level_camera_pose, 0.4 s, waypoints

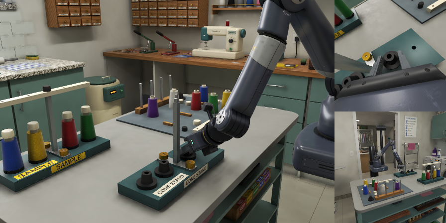R 62 412 895, -46 63 63, 80 0 60, 43. Base. Camera 1274, 0 31 95, 100 1 0
R516603474454563563580500560043 B500500500

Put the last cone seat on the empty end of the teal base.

R515599474
